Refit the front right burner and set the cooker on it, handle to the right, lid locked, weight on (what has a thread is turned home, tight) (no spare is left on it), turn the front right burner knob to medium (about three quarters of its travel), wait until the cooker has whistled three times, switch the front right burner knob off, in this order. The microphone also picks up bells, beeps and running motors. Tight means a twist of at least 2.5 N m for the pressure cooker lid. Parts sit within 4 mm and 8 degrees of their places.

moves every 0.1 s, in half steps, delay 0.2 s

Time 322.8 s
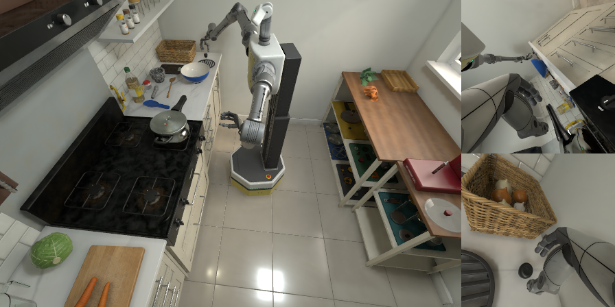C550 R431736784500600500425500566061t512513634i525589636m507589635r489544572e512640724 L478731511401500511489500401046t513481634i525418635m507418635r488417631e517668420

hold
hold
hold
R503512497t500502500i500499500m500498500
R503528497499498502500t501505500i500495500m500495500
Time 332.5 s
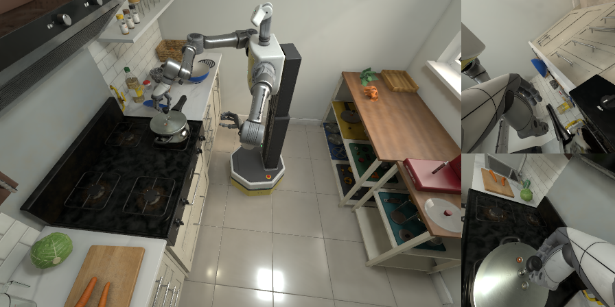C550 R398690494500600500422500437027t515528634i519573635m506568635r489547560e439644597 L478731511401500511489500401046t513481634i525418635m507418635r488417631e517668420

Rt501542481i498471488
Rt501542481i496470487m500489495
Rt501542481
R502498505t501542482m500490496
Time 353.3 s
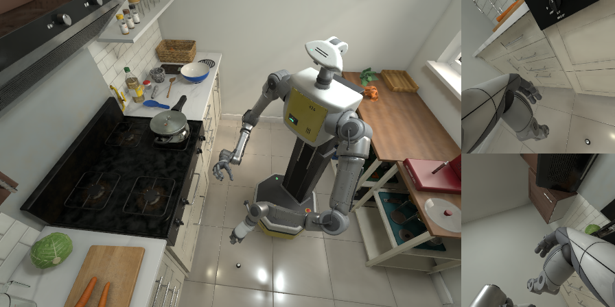C550 R485744410540500408426441468058t513514634i525588635m507588635r489543571e528745534 L502799350500600500578500562057t513485634i525412635m507413635r489457571e600717336

R503500499 L499500502
R503500497
hold
hold
hold
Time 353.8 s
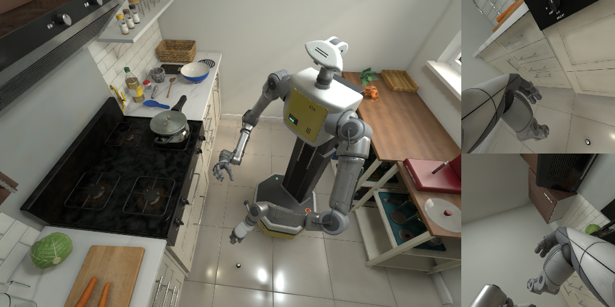C550 R486744409540500408426441468058t513514634i525588635m507588635r489543571e528745534 L501799350500600500578500562057t513485634i525412635m507413635r489457571e600718337

R502500501 L502500501
R502506501e505512493 L502508501e494502498
R502516501e505522493 L502516501e494512498
R502524501e499528497 L502522501e496524498
R500530500e496534498 L502530501e498532499
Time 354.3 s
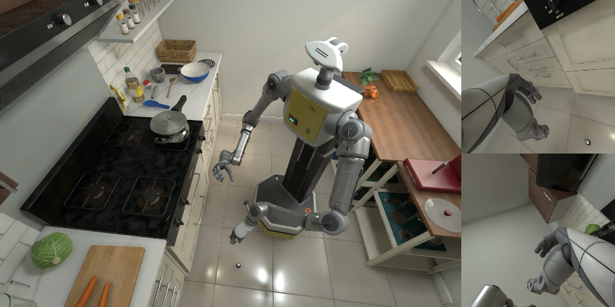C550 R486746409540500408426441468058t513514634i525588635m507588635r489543571e529748533 L501801350500600499578501562057t513485634i525412635m507413635r489457571e599719336

R499538502e497540497 L502538501e497540501
R501544503e499542497 L500544500e497544503
R502550501e498542495 L501550503e498548506
R502548501e498542495 L501548503e498546506
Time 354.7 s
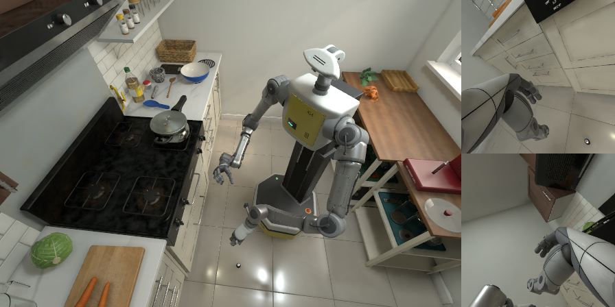C550 R485757409540500408426441468058t513514634i525588635m507588635r489543571e529756533 L501811350500600500578500562057t513485634i525412635m507413635r489457571e599727336

R502540501e499540497 L502540501e497542501
R502538501e499540497 L502536501e498540499
R502538501e499540497 L502538501e498540499
R502538501e496540498 L502540501e497542501
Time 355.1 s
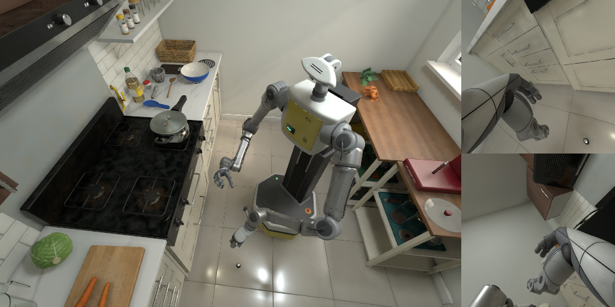C550 R485765409540500408426441468058t513514634i525588635m507588635r489543571e529765533 L501820350500600499578500562057t513485634i525412635m507413635r489457571e599737337

R502540501e496540498 L502540501e499542502
R502540501e499540497 L502538501e499542502
R502536501e499540497 L500536500e497540501
R502536501e498540499 L500536500e498538499
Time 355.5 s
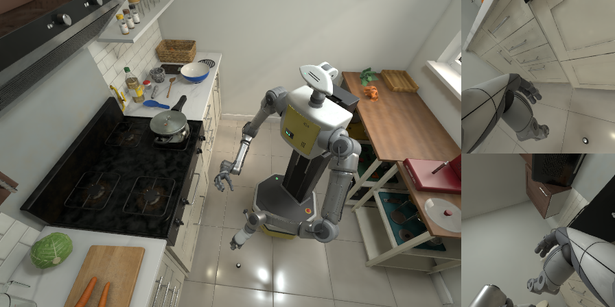C550 R485774409540500408426441468058t513514634i525588635m507588635r489543571e529774533 L501829350500600499578500562057t513485634i525412635m507413635r489457571e599746337

R502540501e498540499 L502540501e497540501
R502540501e499540497 L502540501e497540501
R502538501e499540497 L501538503e497540501
R501536503e498540499 L502536501e498540499
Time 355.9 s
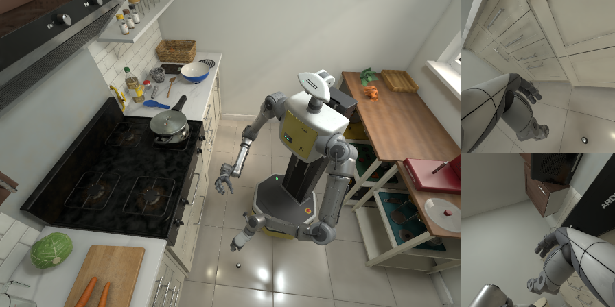C550 R486784409540500408426441468058t513514634i525588635m507588635r489543571e529783533 L501839350500600499578500562057t513485634i525412635m507413635r489457571e599754337

R501538503e498540499 L502538501e499542502
R502538501e497540497 L500538500e499542502
R502536501e497540497 L500536500e497540501
R500538500e497540497 L502538501e498540499
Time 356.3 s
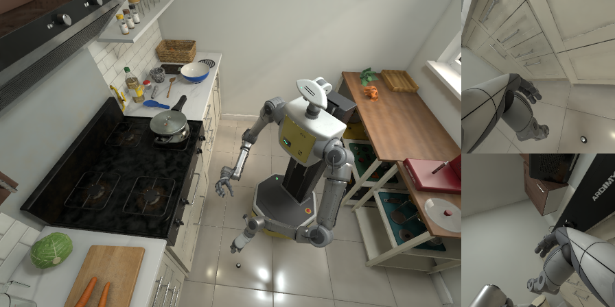C550 R486792409540500408426441468058t513514634i525588635m507588635r489543571e529791533 L501847350500600499578500562057t513485634i525412635m507413635r489457571e599763337

R502542501e497542497 L502540501e497542501
R502540501e499542497 L502540501e497542501
R502538501e498540499 L502538501e497540501
R502538501e498540499 L500538500e497540501
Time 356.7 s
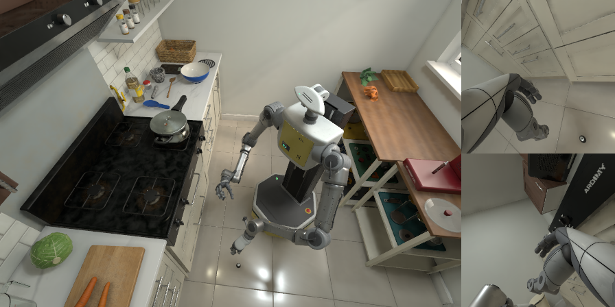C550 R486801409540500408426441468058t513514634i525588635m507588635r489543571e529801533 L501856350500600499578500562057t513485634i525412635m507413635r489457571e599772337

R502540501e499542497 L500540500e497542501
R500540500e499542497 L501538503e497542501
R500538500e498540499 L502538501e499542502
R502538501e498540499 L500538500e497540501
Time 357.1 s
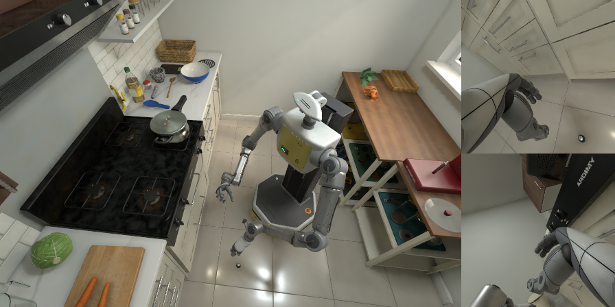C550 R486810409540500408426441468058t513514634i525588635m507588635r489543571e529810533 L501865350500600500578500562057t513485634i525412635m507413635r489457571e599781337

R502538501e498540499 L500540500e497540501
R502536501e498540499 L502536501e498540499
R502530501e497540501 L502530501e500536496
R501522503e499534502 L500520500e500530496
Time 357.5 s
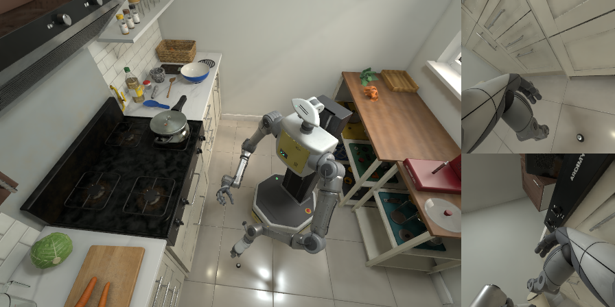C550 R486818409540500408426441468058t513514634i525588635m507588635r489543571e529818533 L501873350500600499578500562057t513485634i525412635m507413635r489457571e599790337

R499514502e498522499 L500512500e499518497
Re498508499 Le497508501
hold
L501500503
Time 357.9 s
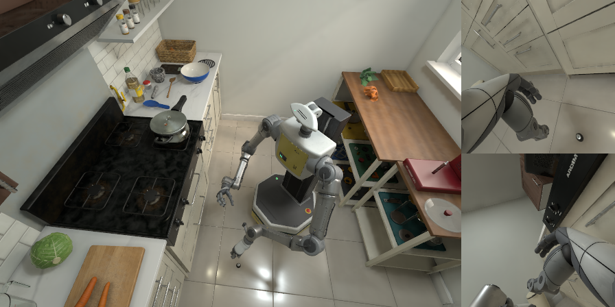C550 R485822409540500408426442468058t513514634i525588635m507588635r489543571e529823533 L501876350500600499578500562057t513485634i525412635m507413635r489457571e599794336

hold
hold
hold
R502502501 L500502500
R502510501e499510497 L500508500e497508501
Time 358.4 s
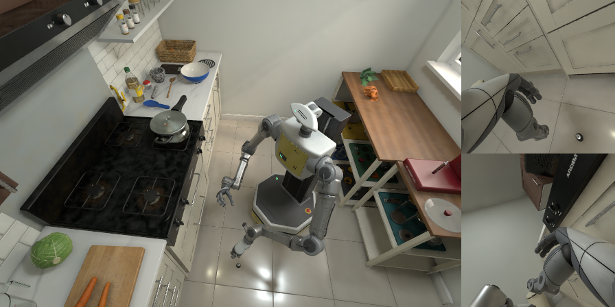C550 R485822409540500408426441468058t513514634i525588635m507588635r489543571e529823533 L501877350500600499578500562057t513485634i525412635m507413635r489457571e599794336

R502518501e498520499 L502518501e498518499
R500524500e498528499 L502526501e498528499
R500530500e498534499 L500530500e500534500
R502538501e499540497 L500538500e499540502
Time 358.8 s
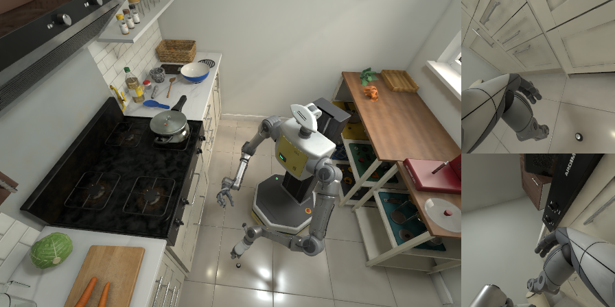C550 R485827409540500408426441468058t513514634i525588635m507588635r489543571e529827533 L501881350500600499578500562057t513485634i525412635m507413635r489457571e599798336

R502546501e499542497 L502546501e498544504
R502552501e500542496 L502552501e498548506
R502550501e500542496 L500548500e498548506
R502540501e499542497 L500540500e499544502
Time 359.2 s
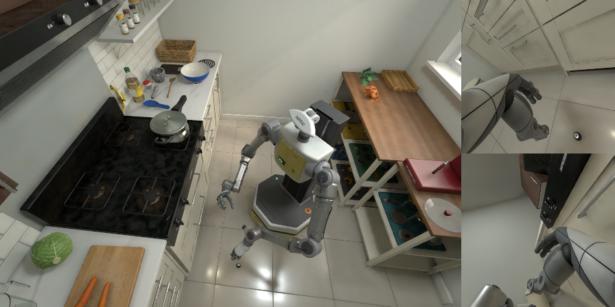C550 R486836409540500408426441468058t513514634i525588635m507588635r489543571e529836533 L501891350500600499578500562057t513485634i525412635m507413635r489457571e599807337

R500536500e498542499 L502538501e500540500
R500538500e498542499 L502538501e500542500
R502540501e498542499 L500540500e499542502
R502542501e499542497 L500542500e499542502
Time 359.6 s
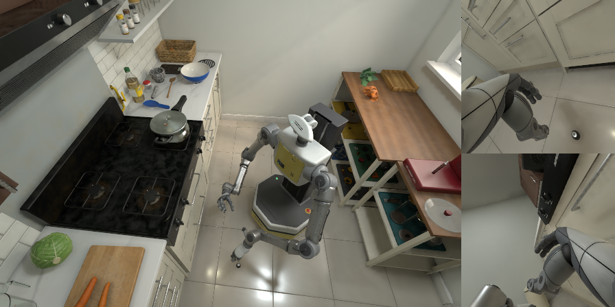C550 R486846409540500408426441468058t513514634i525588635m507588635r489543571e529845533 L501901350500600499578501562057t513485634i525412635m507413635r489457571e599817337

R502540501e499540497 L502540501e498540499
R500536500e498540499 L502536501e500540500
R500538500e498540499 L500538500e499542502
R501540503e498540499 L500540500e499542502
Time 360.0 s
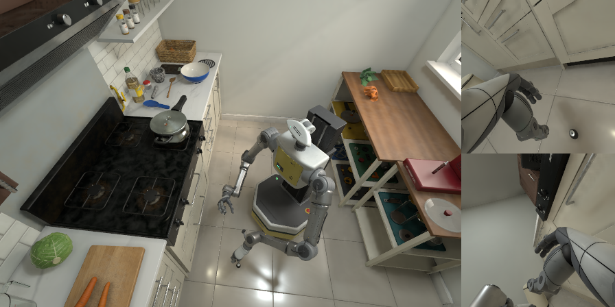C550 R486855409540500408426441468058t513514634i525588635m507588635r489543571e529854533 L501910350500600499578501562057t513485634i525412635m507413635r489457571e599826337

R502538501e500540500 L500538500e498540499
R502540501e499542497 L502540501e500542500
R500540500e499542497 L502538501e500542500
R500542500e499542497 L499540502e499542502
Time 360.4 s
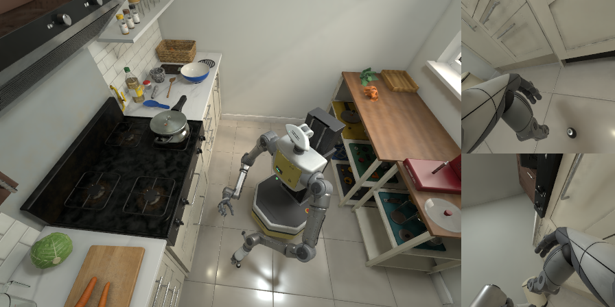C550 R486863409540500408426441468058t513514634i525588635m507588635r489543571e529863533 L501918350500600499578500562057t513485634i525412635m507413635r489457571e599835337

R500538500e498540499 L500538500e497540501
R502536501e500540500 L500538500e498540499
R502538501e500542500 L500538500e500542500
R500540500e500542500 L502540501e500544500
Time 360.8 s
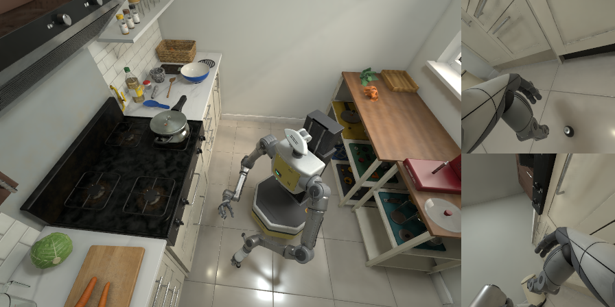C550 R486872409540500408426441468058t513514634i525588635m507588635r489543571e529872533 L501927350500600499578500562057t513485634i525412635m507413635r489457571e599844337

R500540500e498542499 L502540501e500542500
R502542501e500542500 L500542500e499542502
R502540501e500542500 L500540500e497542501
R500540500e500542500 L500538500e500542500
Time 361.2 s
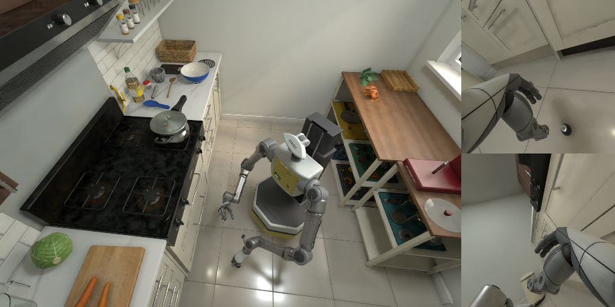C550 R486881409540500408426441468058t513514634i525588635m507588635r489543571e529881533 L501936350500600499578500562057t513485634i525412635m507413635r489457571e599853337

R499540502e498542499 L500540500e500542500
R500540500e500542500 L500540500e499542502
R502540501e501542498 L500540500e499542502
R502538501e500540500 L502538501e500540500
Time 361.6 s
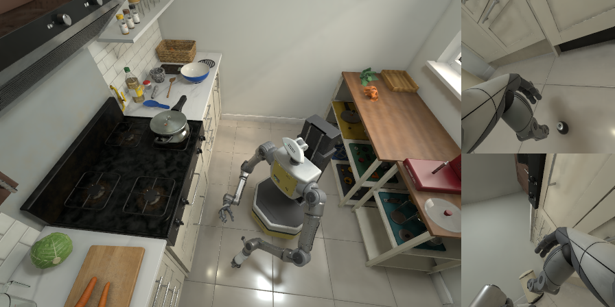C550 R486891409540500408426441468058t513514634i525588635m507588635r489543571e529890533 L501945350500600499578500562057t513485634i525412635m507413635r489457571e599862337

R500534500e499540502 L501534503e501538498
R500526500e499540502 L500526500e500534496
R500518500e499528502 L500518500e499524497
R500510500e500514500 L500510500e500514500
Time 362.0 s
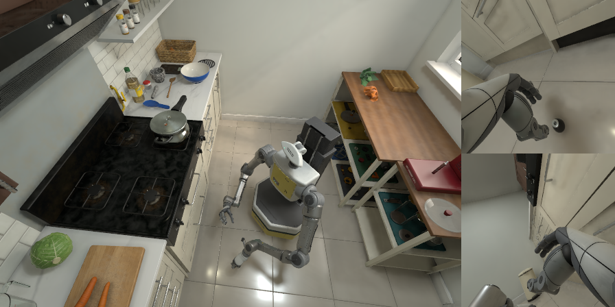C550 R486898409540500408426441468058t513514634i525588635m507588635r489543571e529899533 L502953350500600500578500562057t513485634i525412635m507413635r489457571e599870336

Re500504500
L500500500
hold
hold
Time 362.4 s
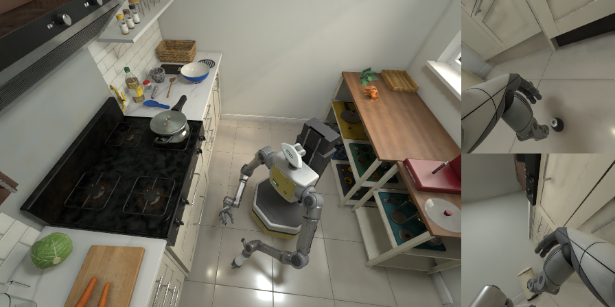C550 R486899409540500408426441468058t513514634i525588635m507588635r489543571e529901533 L502954350500600499578500562057t513485634i525412635m507413635r489457571e599872336

L501528503t500499500i500501500
L505558504t500497500i500504500m500504500
L507570505503502499500t500491500m500504499r500500499
L505564504t500499500i500501500m500501500r500499500e494526530
L504550502t500498500i500502500m500502500e493522525
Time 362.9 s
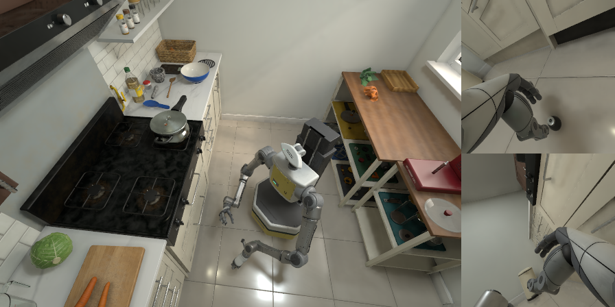C550 R486899409540500408426441468058t513514634i525588635m507588635r489543571e529901533 L502963351500600500578500562053t513484634i525415635m507415635r489457571e599877341

R502500501 L504536502t500502500i500501500m500500501r500500501e495518522
L503530499e495516517
L500528500e492514518
L500528500e494514519
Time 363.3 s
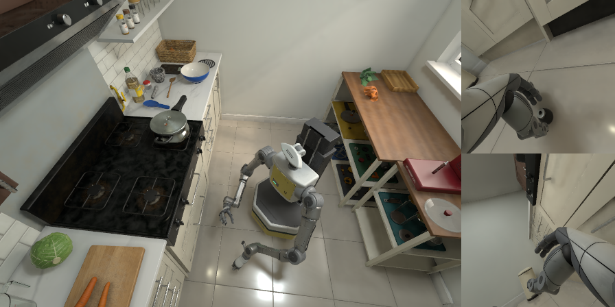C550 R486899409540500408426441468058t513514634i525588635m507588635r489543571e529901533 L503973351501600501579499561049t513481634i525417635m507416635r489456572e598881345

L500524500e494514519
L500516500e497510512
Le498504504
hold
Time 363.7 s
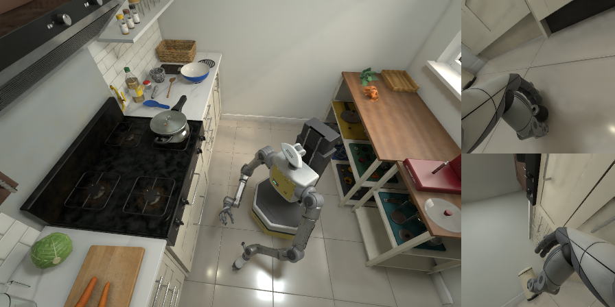C550 R486900409540500408426441468058t513514634i525588635m507588635r489543571e529901533 L503979351501600501579499561049t513482634i525417635m507416636r489457572e597883348

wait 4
L500498500
hold
hold
L501498498
Lt500499500i500502500m500502499
L503498499t501496500i500505500m500506499
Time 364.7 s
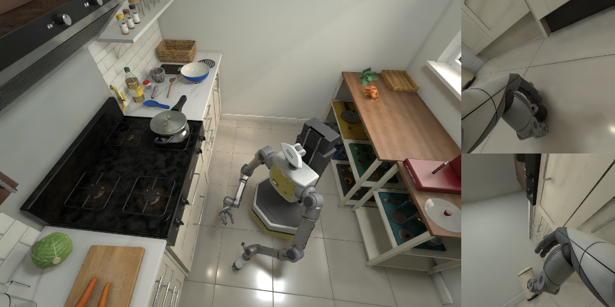C550 R486900409540500408426441468058t513514634i525588635m507588635r489543571e529901533 L503979351500600501579499562049t513482634i525417635m507416636r489457572e597883348

Lm500505500
Lt501496500i500505500m500504500
Lt500497500i500505500m500504500
Lt500497500i500505500m500505500
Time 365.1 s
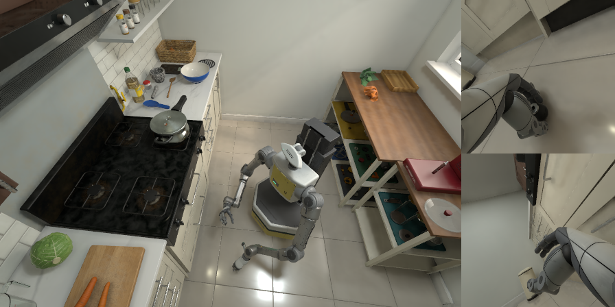C550 R486900409540500408426441468058t513514634i525588635m507588635r489543571e529901533 L503979351500600501579499562039t514478634i525423635m507422635r489457572e597883348

Lt500497500i500505500
Lt500497500i500505500m500505500
Lt500501500i500505500m500505500
Lt500499500i500501500m500501500
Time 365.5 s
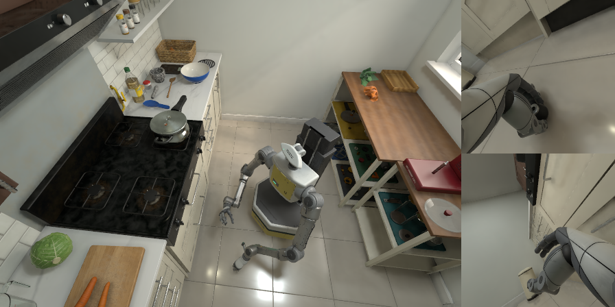C550 R486900409540500408426441468058t513514634i525588635m507588635r489543571e529901533 L503979351500600501579499562032t514476634i526428636m507426635r489457572e597883348

Lt500493499i500501499m500501499r500500498
Lt501488498i500502499m500502499r500500497
Lt501488498i499504499m500504499r500500497
Lt501489498i499506499m500506498r500500497
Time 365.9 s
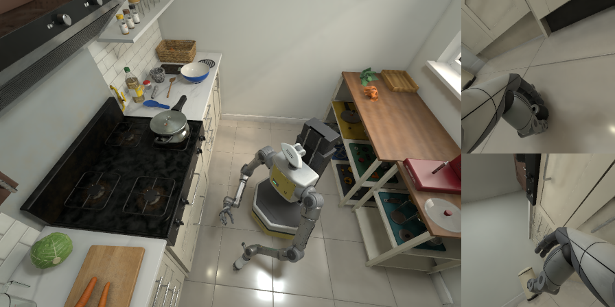C550 R486900409540500408426441468058t513514634i525588635m507588635r489543571e529901533 L503979351500600501579499562031t514475634i526428635m507427635r489457570e597883348

Lt501489498i499507499r500500497
Lt501489498r500500497
Lt501489498r500499497
Lt501489498i499506498r500499497
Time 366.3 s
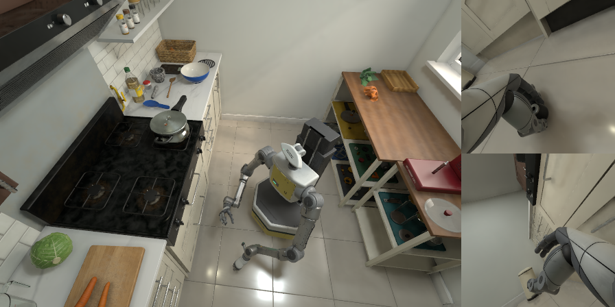C550 R486900409540500408426441468058t513514634i525588635m507588635r489543571e529901533 L503979351500600501579499562030t515474634i526429636m507427635r489457566e597883348

Lt501489498r500499497
Lt501489498r500499497
Lt501489498
L500494500t501489498r500499498
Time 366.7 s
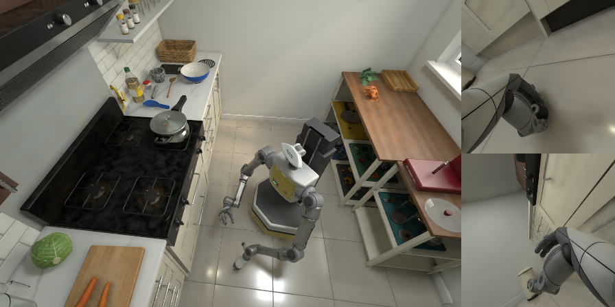C550 R486900409540500408426441468058t513514634i525588635m507588635r489543571e529901533 L503979351500600501579499562030t514474634i526429635m507427635r489455562e597883348

L500472500t501489498r500499499
L500448500t501488498r500499499
L498434504504498500500t501488498e509470465
L498432506513494501500t501489498e505466463
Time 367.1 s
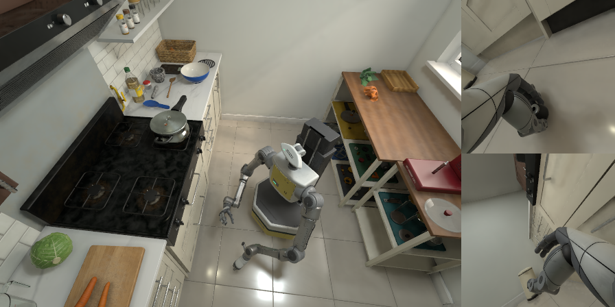C550 R486900409540500408426441468058t513514634i525588635m507588635r489543571e529901533 L503972351500600501579499562030t514474634i526429635m507427635r489454560e598881345

L496440509522492501500t501489497
L496448514530488500500t501489497
L497454518535486500500t501489497
L497454516537486501500t501489498
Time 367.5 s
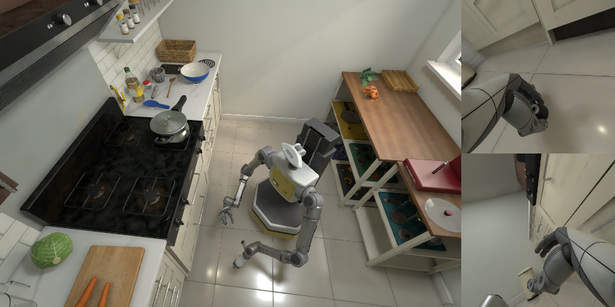C550 R486900409540500408426441468058t513514634i525588635m507588635r489543571e529901533 L502961353499599516575490566030t515474634i526429635m507427635r489454560e600874338

L497454516537488501500t501489498
L497454516535488500500t501489498
L497456518535488500500t501488498e503472477
L497458516535486500500t501488498
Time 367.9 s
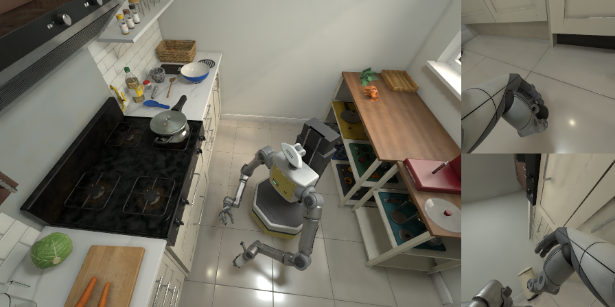C550 R486900409540500408426441468058t513514634i525588635m507588635r489543571e529901533 L502951358496591541568472568030t515474634i526429635m507427635r489454560e603870333

L497456516535486500500t501489498
L497456516535486500500t501489498
L497458516535488500500t501489498
L499458517537488501500t501489498
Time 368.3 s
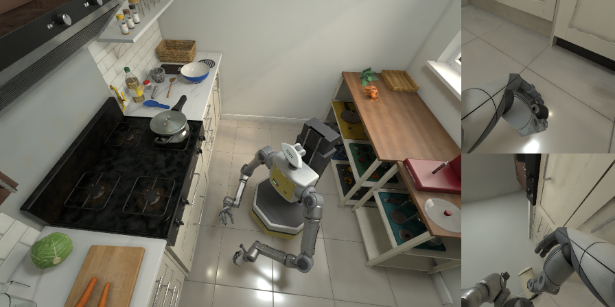C550 R486900409540500408426441468058t513514634i525588635m507588635r489543571e529901533 L501942363490577563561454565030t514474634i526429635m507427635r489454560e605865329

L499458517537486501500t501488498
R501500498t500501500i500499500m500499500 L499458517535486500500t501488498
R506506487 L498458519535488500500t501489497
R512512477 L499460522535488500500t501489497
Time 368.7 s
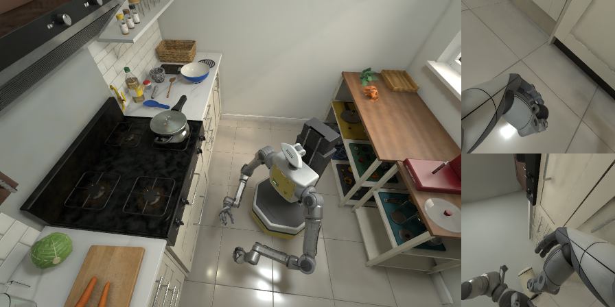C550 R486900409540500408426441468057t513514634i525588635m507587635r489543571e529901533 L500932368482557580555438556030t514474634i526429635m507427635r489454560e608863327

R515514470 L500460520535488500500t501489497
R516516468 L498458519535486500500t501489498e511494494
R515516470 L498460521535486500500t501489498
R515516470 L499460522536488502500t501489498
